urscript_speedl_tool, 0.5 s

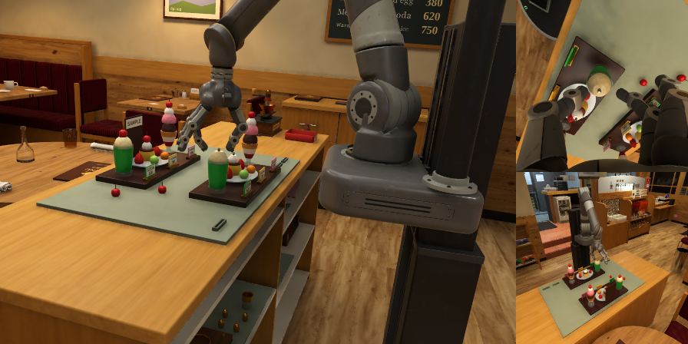R -92 278 1173, -2 100 1, -98 -1 -22, 49, tips 0 -36 176, 30 98 175, 0 36 178, -30 99 175. Base. Camera 444, 2 29 96, 100 -7 0

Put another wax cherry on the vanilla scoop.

speedl(in_tool([-0.006, 0.190, -0.048, 0.01, 0.02, 0.00]), a=5)
rq_move(200)
set_thumb([0.000, 0.025, -0.002])
set_index([0.000, 0.032, -0.024])
set_middle([0.000, -0.027, -0.002])
set_ring([0.000, 0.030, -0.022])
set_base([0.000, 0.000, 0.000])
